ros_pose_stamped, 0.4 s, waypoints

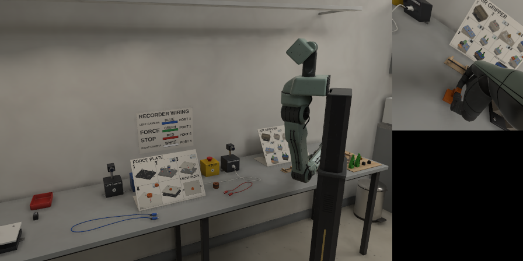R 57 -496 843, 6 8 -99, 77 -64 0, 2, tips 22 40 128, 24 69 131, 8 54 76, -13 52 68. Base. Camera -137 1479 1707, 45 -85 -28, -88 -47 -3
pose: {position: {x: 0.0570, y: -0.4959, z: 0.8427}, orientation: {x: -0.904, y: -0.425, z: -0.045, w: 0.023}}
gripper: {position: 0.0020}
thumb: {thumb_x: 0.0223, thumb_y: 0.0400, thumb_z: 0.1282}
index: {index_x: 0.0244, index_y: 0.0686, index_z: 0.1306}
middle: {middle_x: 0.0085, middle_y: 0.0537, middle_z: 0.0758}
ring: {ring_x: -0.0135, ring_y: 0.0521, ring_z: 0.0676}
base: {forward: 0.0000, left: 0.0000, turn_left: 0.000}

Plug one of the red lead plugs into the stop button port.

pose: {position: {x: 0.0571, y: -0.4958, z: 0.8423}, orientation: {x: -0.905, y: -0.423, z: -0.046, w: 0.024}}
gripper: {position: 0.0060}
thumb: {thumb_x: 0.0222, thumb_y: 0.0367, thumb_z: 0.1282}
index: {index_x: 0.0238, index_y: 0.0718, index_z: 0.1306}
middle: {middle_x: 0.0085, middle_y: 0.0532, middle_z: 0.0766}
ring: {ring_x: -0.0135, ring_y: 0.0522, ring_z: 0.0676}
base: {forward: 0.0001, left: 0.0000, turn_left: 0.000}
